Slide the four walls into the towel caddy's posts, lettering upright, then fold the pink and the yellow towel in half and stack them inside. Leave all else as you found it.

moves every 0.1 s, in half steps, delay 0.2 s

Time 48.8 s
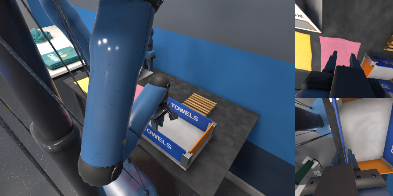C540 R510642367500600500568500573026e474588296 L498632481500600500573500432042e440595431

B455501500
B457500500
B466500500
B483501500
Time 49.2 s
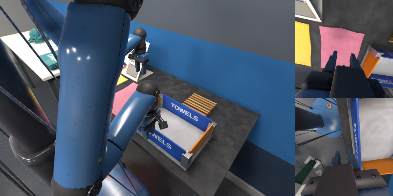C540 R498642355500600500568500573026e463588286 L486632468500600500573500432042e429595420

hold
hold
hold
hold
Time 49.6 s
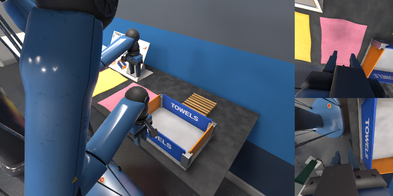C540 R493642350500600501568499573026e457587279 L481632463500600500573500432042e423595414

hold
hold
hold
hold
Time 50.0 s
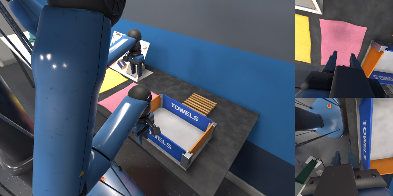C540 R493642350500600500568500573026e457588280 L482632464500600500573500432042e423595414

hold
R501500524500500500516 L496504505500510500500 B500500500
R495498543 L484502502500524500500
R492496568 L473504502500538500500
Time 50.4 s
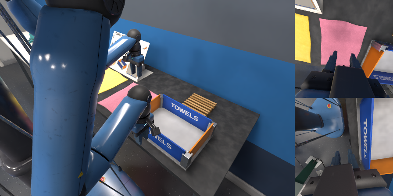C540 R494642351500600500568500573026e457587279 L482632464500600500572500431042e423595414

R492498588 L467506506500548500500
R493498601 L466510510500552500500
R493498605 L467512512500554500500
R493498605 L468512510500556500500
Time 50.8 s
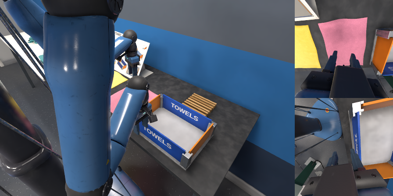C540 R492642367500600500568499573042e468594289 L475633465500600500548500412042e420596413

R492498603 L466510510500556500500
R492496603 L465508507500556500500
R491496600 L465510505502554501500
R491496600 L467510508502554501500
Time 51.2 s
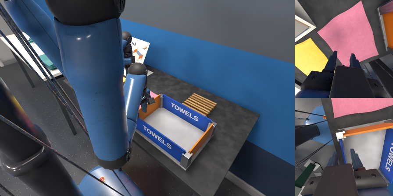C540 R490641391500600500568500573042e476599311 L468636467500600499507499400042e416597411

R495498602 L466510510500556500500
R494498604 L468512509500556500500
R492498603 L473514508500554500500
R492500603 L476518505500554500500
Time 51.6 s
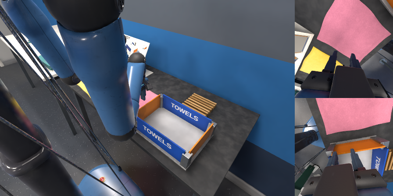C540 R488641413500600500568500573042e479599333 L461638469500600500465500406042e412598409

R493508596 L477526504500550500500
R495536576 L479548504502530501500
R497564550 L481572503
R499582523 L489584500
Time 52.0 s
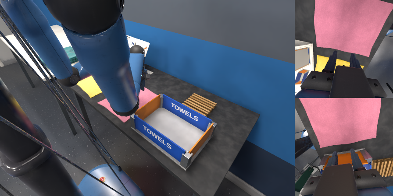C540 R487643435500600500568500573042e480593354 L455644470500600500433500426042e409598407

R500590504 L497586501500500500500
R501590498 L500582500
R499586497 L500576500
R499568497 L500558500
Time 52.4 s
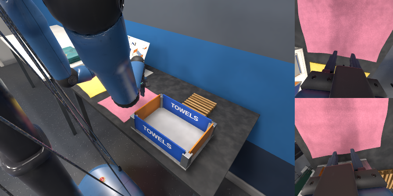C540 R486661440500600500568500573042e481590361 L453663471500600499432499427042e408599405

R501544498 L500536500
R501526498 L500520500
R501514498 L501512498
hold
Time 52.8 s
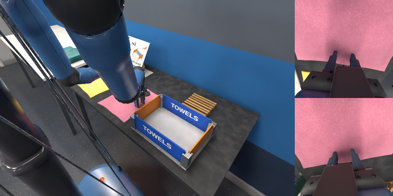C540 R486675440500600500568500573042e481588365 L453675471500600500432500427042e409598407

hold
hold
R500504500500500500490 L500504500500500500490
R500506500500500500490 L500506500500500500490
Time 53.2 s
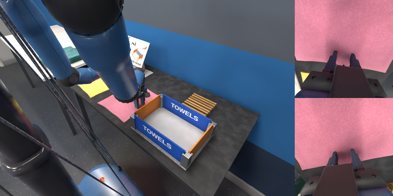C540 R486675440500600501568500573042e481587366 L453675471500600500432500427042e409598407

R501506498500500500490 L501506498500500500490
hold
R500504500500500500490
R500504500498500499490 L500506500498500499490
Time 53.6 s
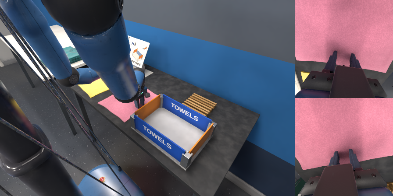C540 R486675440500600501568499573033e481587366 L453675471500600501432501427033e409598407

R502506501498500499490 L500504500498500499490
R502506501500500500490 L498504499499500502490
R501504498500500500490 L498506499499500502490
R501504498500500500490 L498506499500500500490
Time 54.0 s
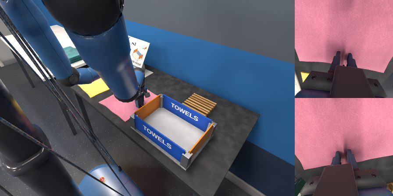C540 R486675440500600500568500573022e481587366 L454675471500600500432500427024e409598407

R501506498500500500493
R501504498500500500494
L498506499497500501492
L498504499497500501492
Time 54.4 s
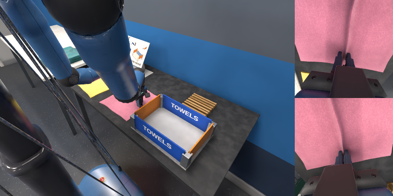C540 R486675440500600501568499573006e481587365 L454675471500600501432501427015e408598407

L498504499500500500492
hold
R501506498498500499490 L498506499499500502494
hold
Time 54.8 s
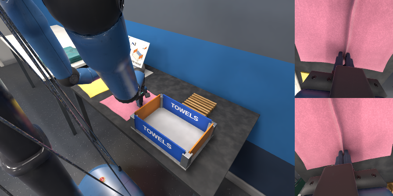C540 R486675440500600501568499573006e481588365 L453675471500600500431500427007e409598407

hold
R500482500 L500482500
R500456500 L498456499
R500430500 L498430499500500500490
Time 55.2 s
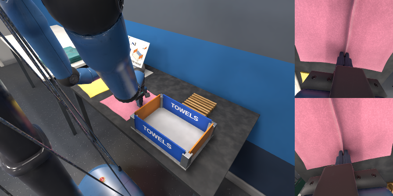C540 R486675440500600500568500573004e481587366 L453675470500600500431500427005e409598407

R499414497 L498414499
R497406497 L498406499
R499406497 L498404499
R502406501500498500500 L502406501500498500500
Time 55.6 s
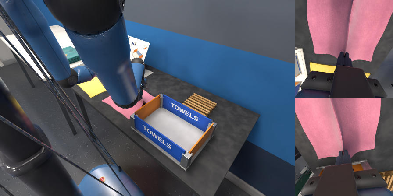C540 R486656440500600501568499573004e480590360 L453656470500600500431500427004e407599405

R507406503503498497500 L507406503503498497500
R517402505512500487500 L517402505512500487500
R526396506520502478500 L526396506521502481500
R531392504525500476500 L530392506525500476500
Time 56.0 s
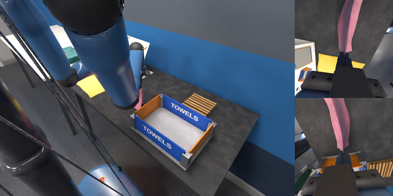C540 R487638440502600503568496573004e480591360 L454638471503600503432504427004e408599406

R533394503526500474500 L534392506526500474500
R540404497526502474500 L542402498525500476500
R551420486522500477500 L551418486524500478500
R569448463514500486500 L566448465
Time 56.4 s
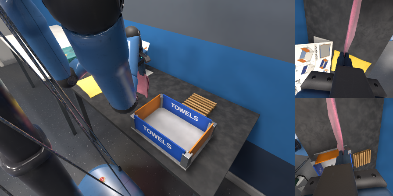C540 R495612441522594524565467569004e479593356 L462612472522595524435532431004e408599404

R580474442 L580476442504500495500
R586492432 L586490432
R586498427 L586496427
R583500428 L583500428
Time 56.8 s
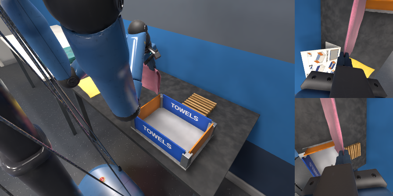C540 R511605430527591530562459567004e483595347 L479605461527591530438540433004e412598404

R583500428 L583500430
R583500430 L581500429
R581500429 L583500428
R582500428 L583500428
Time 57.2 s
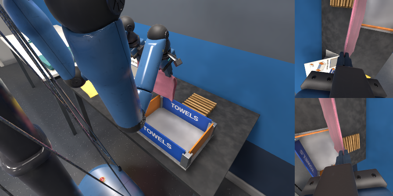C540 R528605416527591530562459567004e486597340 L495605447527592530438540433004e418597403

R583498428 L583500428
R583500430 L585500429
R579500433 L579500433
R566500445 L566500445
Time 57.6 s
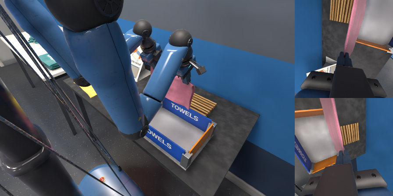C540 R549605399527591530562459567004e490598333 L516605429527592530438540433004e433593400

R547500459 L549500460
R530498474 L530500474
R517496485 L517498485
R507498494
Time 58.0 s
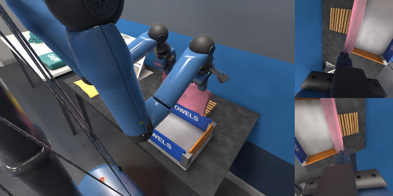C540 R560605389527591530563459567004e492598332 L527605420527592530438540433004e440590398

L500500500
hold
hold
hold
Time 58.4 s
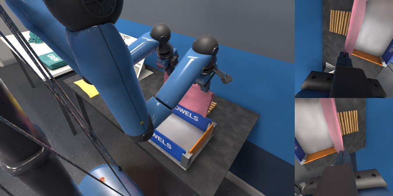C540 R561605388528591530562459567004e493598332 L528605419528592529438540433004e442589397

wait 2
R500522500494500504500 L499522502496500505500
R501548503487500510500 L501550503489500511500
R502574505483500515500 L503574503483500515500
R504590506479500519500 L504590506479500519500
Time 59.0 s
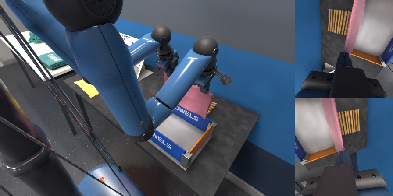C540 R561608388525593527563463568004e493598332 L528608419525593527436537432004e442589397

R503594503478500521500 L501594503478502521500
R496588498478500521500 L496588498479502519500
R482570482483500515500 L483570484483500515500
R470550468490500509500 L469552470487500510500
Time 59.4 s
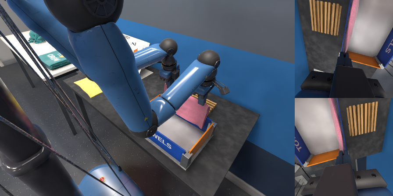C540 R562628389511599512567484572004e496597335 L529628420511599512432516428004e445588400

R462544461493500506500 L462546461493500506500
R460544460496500505500 L460544460496500505500
R462546461497500503500 L460546460497500503500
R466548462497500503500 L464548461497500503500
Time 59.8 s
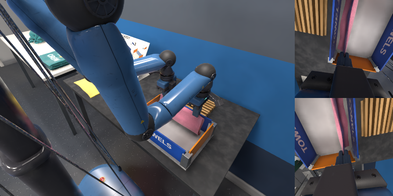C540 R555640383504600504568494573004e493598332 L523640413504600504432506427004e442589400

R466548462497500503500 L465550464
R463550463497500503500 L465550464497500501500
R463548463 L464548461497500503500
R464548461497500501500 L462546461
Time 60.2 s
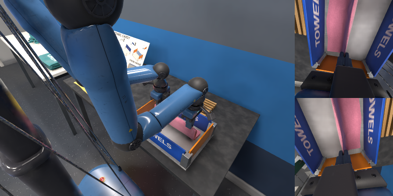C540 R547651374502600502568497573004e484599325 L515651405502600503431504427004e435593397

R464548461 L461548463497500501500
R463546463497500503500 L464546466497500501500
R471538471 L473538472
R482528480 L482528480499500502500
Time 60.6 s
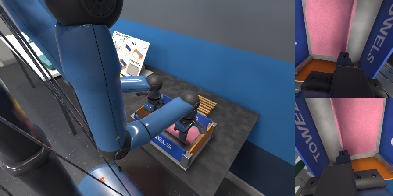C540 R539662366501600501568499573004e476600318 L507662396501600501431502427004e427596395

R491514490 L491514490
R497504497
L500500500497500501500
hold
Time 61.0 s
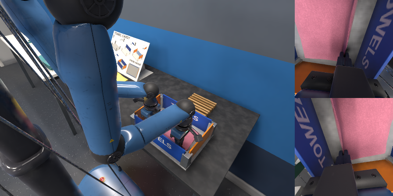C540 R536667362500600500568500573004e472600315 L503667393501600501431501427004e424596394

hold
R500496500500500500520 L500496500500500500520
R500494500 L500494500
R500494500 L498494499
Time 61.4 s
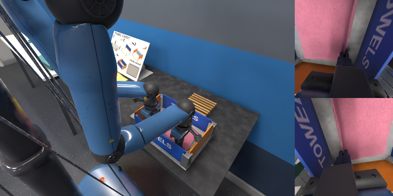C540 R536667362500600500568500573004e472600315 L503667393500600500431500427004e424596394

R500492500 L498492499
R498476499 L498476499
R497458497 L498458499
R498436499 L498436499
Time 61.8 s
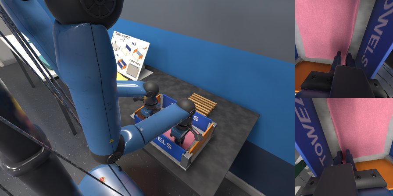C540 R536665362500600500568500573022e471599315 L503665393500600500431500427024e424597394

R501418503500500500518 L502420501500500500518
R511410511 L511412511
R520416519 L519414521
R526440526 L526438526
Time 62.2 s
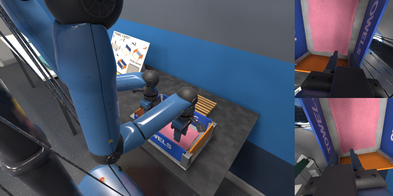C540 R536650362501600500568499573042e471599315 L503650393501600500431501427042e423597394

R527468528 L528468527
R517488518 L517488518
R504496506
hold
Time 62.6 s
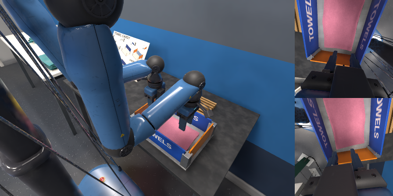C540 R541638368501600500568500573042e479600320 L509639398500600500431500427042e429595395

R498498499
hold
L502500501
hold
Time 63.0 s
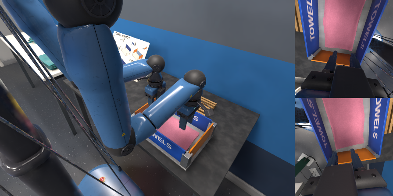C540 R541638368500600500568500573042e480600321 L508638398500600500431500427042e430595395

R502502501
hold
hold
hold
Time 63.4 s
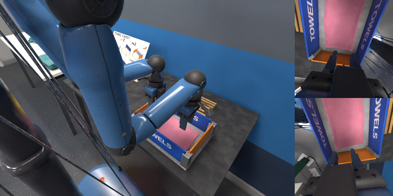C540 R542639368500600500568500573042e480600321 L509638399500600500431500427042e430595395

B500502500
B500509500
B500519500
R496498505 B500528500
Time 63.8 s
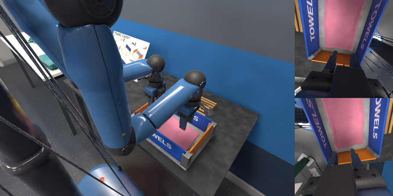C540 R541639368500600500568500573042e479600321 L508638399500600500431500427042e430595395

B500537499
B499545499
B499550500
B500554500
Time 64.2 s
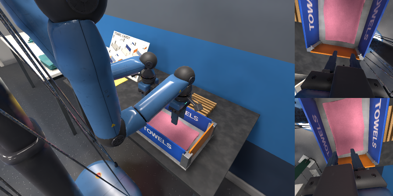C540 R532639377500600500568500573042e471600329 L499638408500600500431500427042e421595403

B500557499
B499559499
B499558499
B500556499
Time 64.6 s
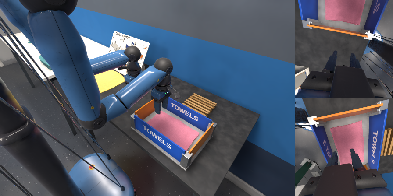C540 R513639394500600500568500573042e454600346 L481638425500600500431500427042e404595420

B500552500
B500547500
B500540499
B500532499
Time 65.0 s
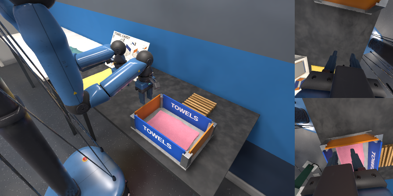C540 R495638411501600500568500573042e435600363 L462638442501600500431500427042e386595437

B500523500
B500514500
hold
hold
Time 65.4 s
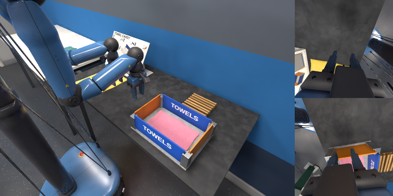C540 R485638420501600500569500573042e424600374 L453638451501600500431500428042e374595448

R489502515 L489500515 B500500500
R471502538 L473502539
R452500565500502500500 L453502567500502500500
R438500583 L439502585
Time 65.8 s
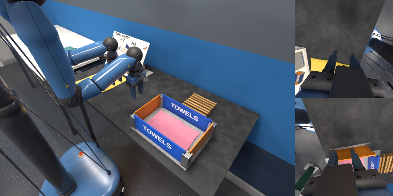C540 R483639424500600500569500573042e424600374 L451639454500600500431500428042e372595449

R431502589500502500500 L434502592500502500500
R434502587 L438502589500504500500
R436502586502502501500 L438502587
R436502586502504501500 L438502587502502501500
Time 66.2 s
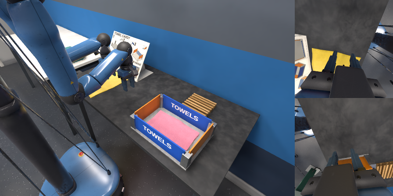C540 R470639440501600499570500572042e425600376 L438639472501600500430500429042e364597452

R434502587 L438502589502502501500
R433502589 L436504593
R433502589500502500500 L436504593502502501500
R433502589500504500500 L437504591502504501500
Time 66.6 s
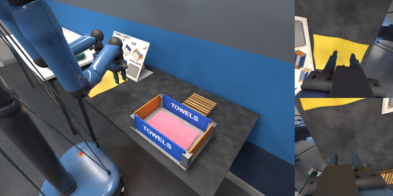C540 R456640459501600500571499571042e427599385 L424639491501600500429500430042e356599453

R436510588501504503500 L438512589
R438522583 L439522585
R443542572502502501500 L445540577502502501500
R449558561 L452558565
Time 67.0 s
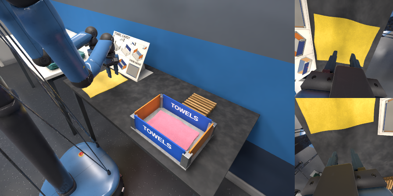C540 R439643481501600499573500569042e426594403 L408643513501600500427500431042e353599457

R459572548 L458572550
R467582538 L465582538
R472586532 L470588531
R474584526 L474586526
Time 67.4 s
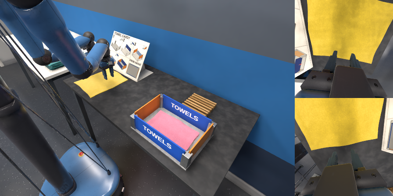C540 R429658492501600499573500568042e424590413 L399658524501600500427500432042e352599459

R481568520 L481568520
R488550514 L487548516
R493530508 L492530510
R497514503 L495516502
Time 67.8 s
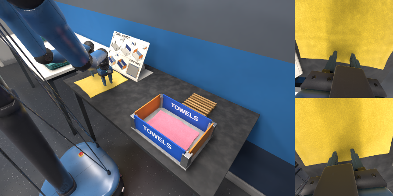C540 R425672496501600499573500568042e423586421 L394672529501600500427500432042e353598461

R498506499 L498506499
hold
hold
R500504500500500500490 L498504499499500502490
